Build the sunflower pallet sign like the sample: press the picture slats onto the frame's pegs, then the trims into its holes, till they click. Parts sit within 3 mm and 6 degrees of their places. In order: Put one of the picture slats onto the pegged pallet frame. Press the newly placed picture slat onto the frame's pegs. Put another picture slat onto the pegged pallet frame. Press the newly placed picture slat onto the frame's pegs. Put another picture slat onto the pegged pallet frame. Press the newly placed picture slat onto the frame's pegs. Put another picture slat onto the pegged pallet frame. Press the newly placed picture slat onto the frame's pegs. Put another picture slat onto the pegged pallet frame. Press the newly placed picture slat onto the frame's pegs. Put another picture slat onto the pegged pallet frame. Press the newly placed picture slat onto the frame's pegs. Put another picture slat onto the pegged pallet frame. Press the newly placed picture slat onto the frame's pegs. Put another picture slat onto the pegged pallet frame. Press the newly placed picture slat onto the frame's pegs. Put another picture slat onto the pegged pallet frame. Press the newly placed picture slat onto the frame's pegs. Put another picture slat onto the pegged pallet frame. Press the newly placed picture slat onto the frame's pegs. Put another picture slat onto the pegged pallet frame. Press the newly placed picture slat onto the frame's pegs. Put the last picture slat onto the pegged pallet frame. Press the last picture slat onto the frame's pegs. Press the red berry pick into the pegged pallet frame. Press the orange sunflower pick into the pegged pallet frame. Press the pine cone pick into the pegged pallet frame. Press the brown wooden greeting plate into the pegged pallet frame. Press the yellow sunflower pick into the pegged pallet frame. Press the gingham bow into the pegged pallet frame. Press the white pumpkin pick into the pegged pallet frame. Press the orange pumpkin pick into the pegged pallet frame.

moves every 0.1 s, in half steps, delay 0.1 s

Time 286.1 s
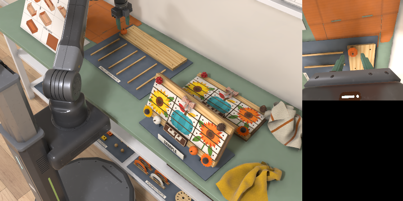C547 R456794659501600500572500569050e425688584

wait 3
R501498497
R503498497
hold
hold
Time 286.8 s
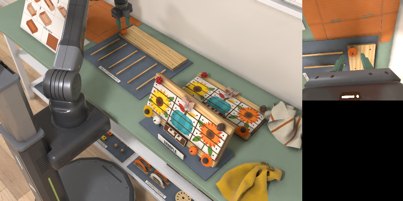C547 R456794659501600500572500569050e426688584

hold
R501514497
R502530499
R502538499
R501534497
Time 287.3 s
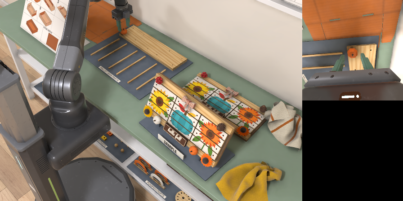C547 R456799659501600500572500569050e426692586

R500524496
R498514496
R499504498
hold
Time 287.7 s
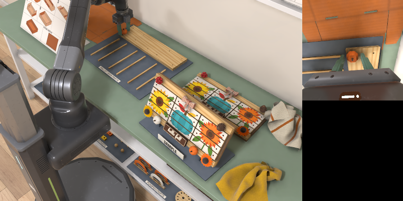C547 R456804659501600500572500569050e426694587

R501496497500500500460
R501496497500500500460
R499498498500500500460
R499498498500500500462
